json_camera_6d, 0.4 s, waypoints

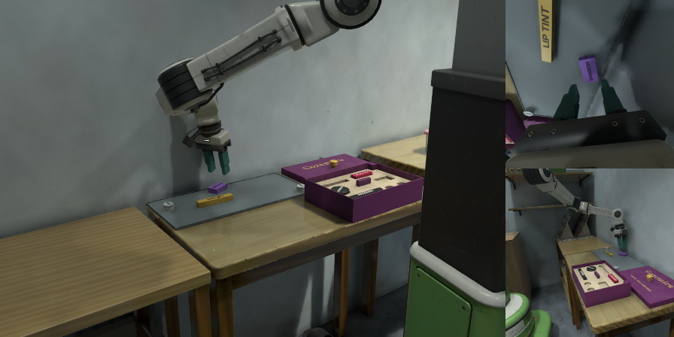R -104 -1 1466, 15 86 48, -85 -13 51, 42. Base. Camera 535, -2 -95 -31
{"arm": {"position": [-0.104, -0.001, 1.466], "rotation": [-0.505, 0.484, -0.715, -0.850, -0.135, 0.509], "gripper": 0.042}, "base": [0.000, 0.000, 0.000]}

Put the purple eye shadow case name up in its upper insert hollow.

{"arm": {"position": [-0.106, 0.043, 1.480], "rotation": [-0.505, 0.484, -0.715, -0.851, -0.140, 0.506], "gripper": 0.042}, "base": [0.000, 0.000, 0.000]}
